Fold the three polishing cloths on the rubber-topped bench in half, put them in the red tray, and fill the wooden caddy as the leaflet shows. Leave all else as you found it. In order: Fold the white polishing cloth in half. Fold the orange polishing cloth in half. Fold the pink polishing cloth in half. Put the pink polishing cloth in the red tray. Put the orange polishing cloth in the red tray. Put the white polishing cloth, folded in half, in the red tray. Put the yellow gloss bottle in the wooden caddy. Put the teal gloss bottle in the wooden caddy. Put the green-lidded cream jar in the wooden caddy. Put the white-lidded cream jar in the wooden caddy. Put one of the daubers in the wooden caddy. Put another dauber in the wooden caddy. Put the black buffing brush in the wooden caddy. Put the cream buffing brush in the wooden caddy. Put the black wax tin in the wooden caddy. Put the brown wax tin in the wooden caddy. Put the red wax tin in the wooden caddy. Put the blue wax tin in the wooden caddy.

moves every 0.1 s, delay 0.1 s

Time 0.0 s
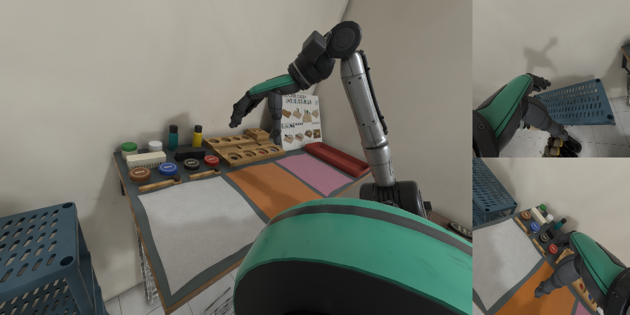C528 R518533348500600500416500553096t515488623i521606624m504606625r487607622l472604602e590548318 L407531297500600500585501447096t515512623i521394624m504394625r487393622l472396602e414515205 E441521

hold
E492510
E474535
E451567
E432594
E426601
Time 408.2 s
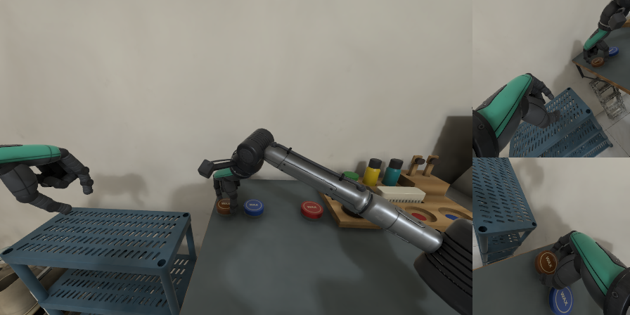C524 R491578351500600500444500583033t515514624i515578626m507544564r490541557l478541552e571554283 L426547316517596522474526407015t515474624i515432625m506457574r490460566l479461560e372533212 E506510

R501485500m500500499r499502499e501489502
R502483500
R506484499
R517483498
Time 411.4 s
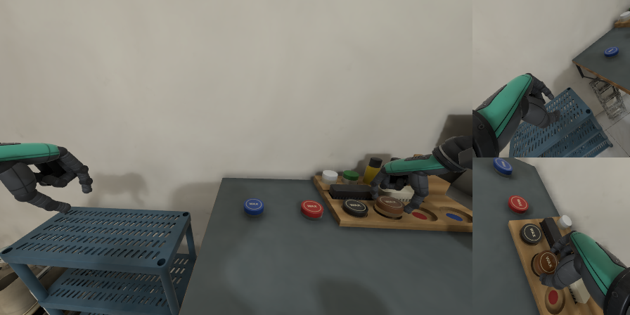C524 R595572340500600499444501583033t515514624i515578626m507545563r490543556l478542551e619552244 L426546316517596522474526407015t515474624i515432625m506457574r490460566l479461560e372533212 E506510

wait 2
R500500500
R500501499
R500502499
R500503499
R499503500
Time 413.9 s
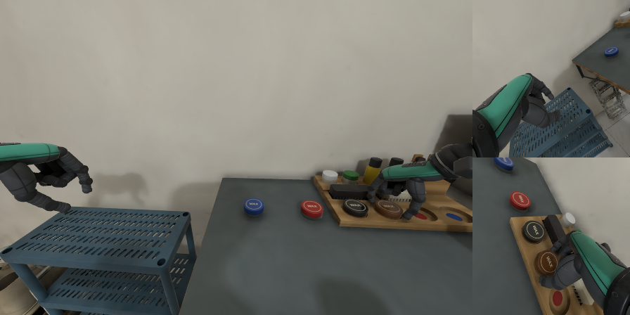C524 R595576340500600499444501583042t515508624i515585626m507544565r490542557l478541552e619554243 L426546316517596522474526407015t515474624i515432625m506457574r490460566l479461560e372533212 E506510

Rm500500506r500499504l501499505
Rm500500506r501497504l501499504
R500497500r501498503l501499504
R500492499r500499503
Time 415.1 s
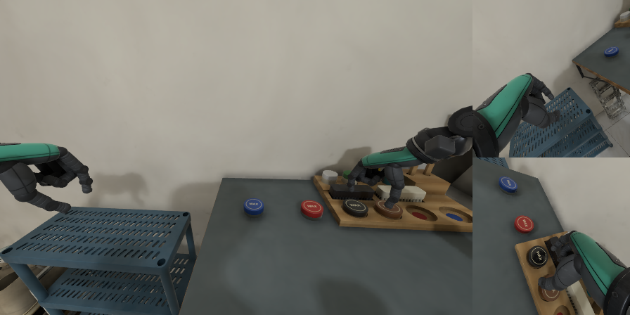C524 R575567341500600499444501583044t515506624i515587626m507544574r490540566l478539560e616552250 L426546316517596522474526407015t515474624i515432625m506457574r490460566l479461560e372533212 E506510

R448502508501499501500
R454504508
R462507507
R469511505500500500500
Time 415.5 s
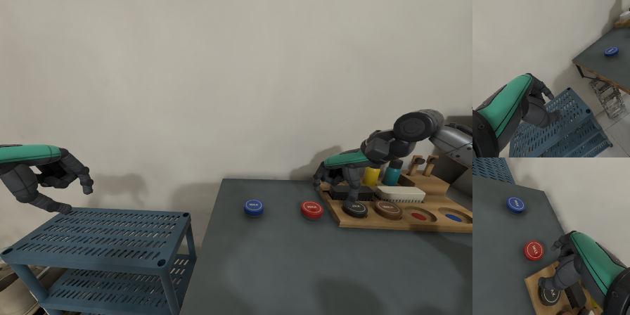C524 R556569345500600500443500582044t515506624i515587626m507544574r490540566l478539560e610554259 L426547316517596522474526407015t515474624i515432625m506457574r490460566l479461560e372533212 E506510

R478512502
R486512500
R493508500
hold
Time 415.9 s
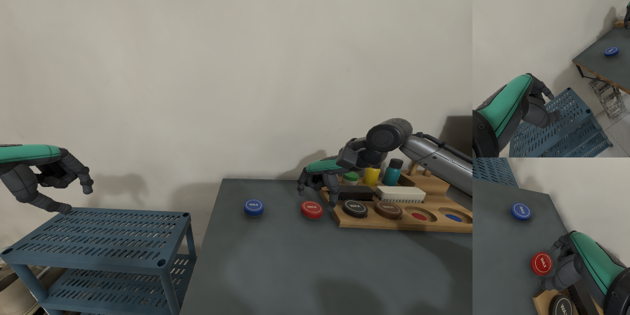C524 R549574345500600500444500583044t515506624i515587626m507544574r490540566l478539560e607556261 L426547316517596522474526407015t515474624i515432625m506457574r490460566l479461560e372533212 E506510

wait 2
R500501500
R500503500
R500506500
R501507500
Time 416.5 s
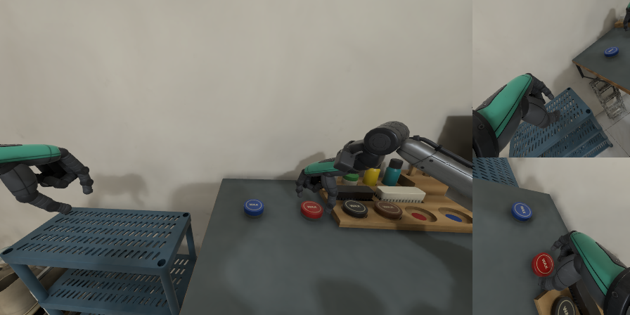C524 R549575346500600500444500583044t515506624i515587626m507544574r490540566l478539560e607557261 L426547316517596522474526407015t515474624i515432625m506457574r490460566l479461560e372533212 E506510

R501508500
R500508500
R500507500
R500505500
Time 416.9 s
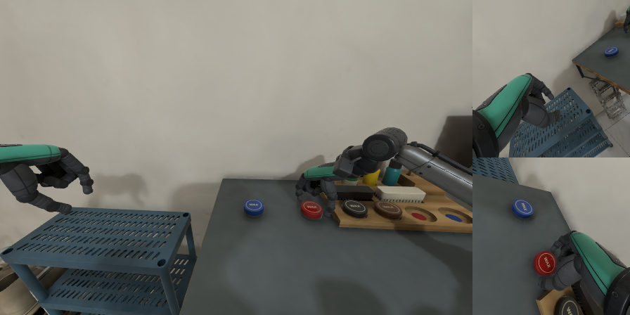C524 R549578346500600500444500583044t515506624i515587626m507544574r490540566l478539560e607558260 L426547316517596522474526407015t515474624i515432625m506457574r490460566l479461560e372533212 E506510

hold
hold
hold
Rt500505500i500497500
hold
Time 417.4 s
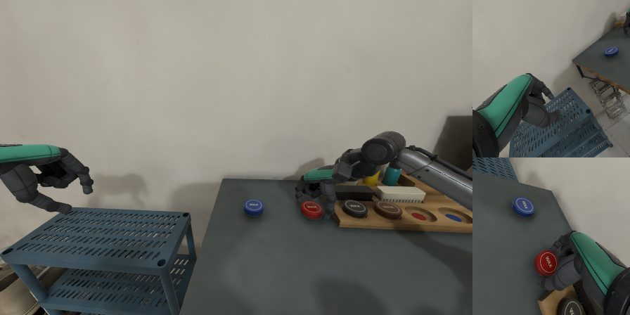C524 R549579346500600500444500583043t515507624i515587626m507544574r490540566l478539560e608558260 L426547316517596522474526407015t515474624i515432625m506457574r490460566l479461560e372533212 E506510

Ri500497500
Rt500504500i500496500
Rt500504500
Ri500496500
Rt500503500i500495500
Rt500498500
Rt500504500m500500499
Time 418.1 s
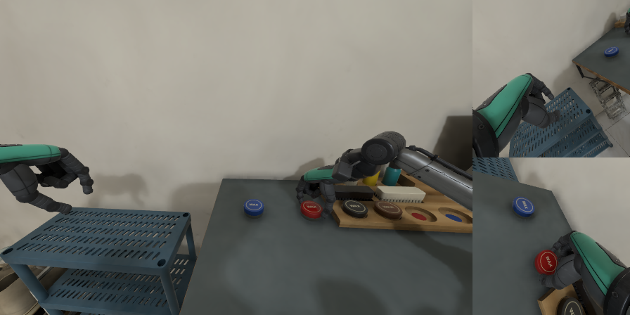C524 R549579346500600500444500583035t515512624i515579626m507544574r490540566l478539560e608558260 L426547316517596522474526407015t515474624i515432625m506457574r490460566l479461560e372533212 E506510

Rt501510499i501491499m500500497r500500497l501500498
Rt501517498i501487498
Rt501515498m500500497r500500497l501500497
Rt501517498i502485498m500500497r500500497l501500497
Rm500500497r500500497
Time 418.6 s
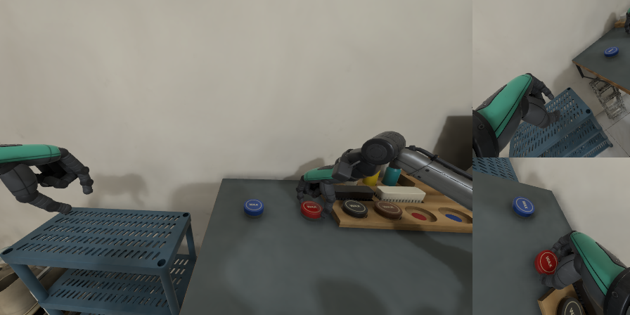C524 R549579346500600500444500583032t515514624i515579626m507544571r490540563l479539557e607558260 L426547316517596522474526407015t515474624i515432625m506457574r490460566l479461560e372533212 E506510

Rm500500497r500500497l500500498
Rm500500497r500500497l500500498
hold
Rm500500497r500501497l500501498
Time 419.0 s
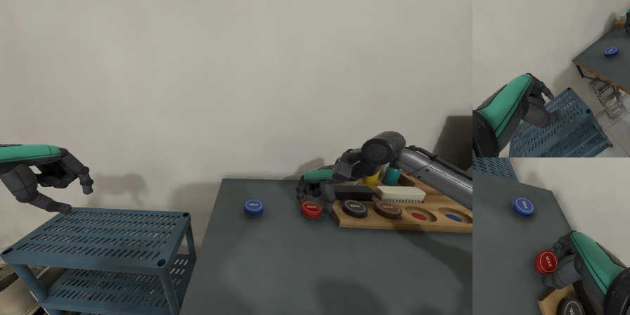C524 R549579346500600500444500583032t515514624i515579626m507544566r490540559l479539554e608558260 L426547316517596522474526407015t515474624i515432625m506457574r490460566l479461560e372533212 E506510

hold
Rm500500497l500501498
R500496499
R500491500m500501498r499501499l500501499
R500485500
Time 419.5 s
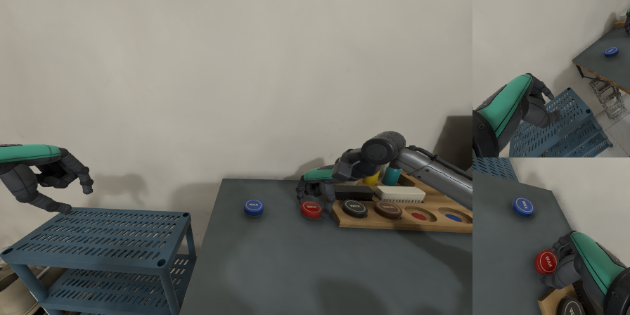C524 R549578346500600500444500583032t515514624i516579626m507544563r490541557l478541552e607558260 L426547316517596522474526407015t515474624i515432625m506457574r490460566l479461560e372533212 E506510

R501481500
R502480500r500502499
R506482499
R517483497e507490495
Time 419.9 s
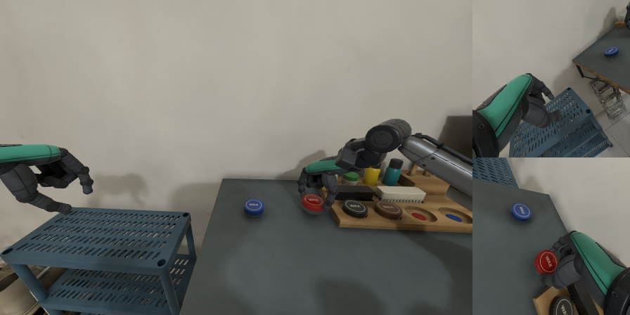C524 R549572346500600500444500583033t515514624i516579626m507545562r490542556l478541551e607556261 L426547316517596522474526407015t515474624i515432625m506457574r490460566l479461560e372533212 E506510

R531485495
R542489495
R547495494
R552499494
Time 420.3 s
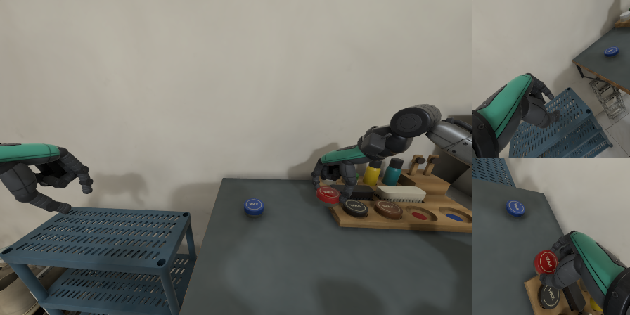C524 R562566344500600500444500583033t515514624i516579626m507545562r490543556l478541551e612552255 L426546316517596522474526407015t515474624i515432625m506457574r490460566l479461560e372533212 E506510

R556500494
R558500494
R559499493
R556499494
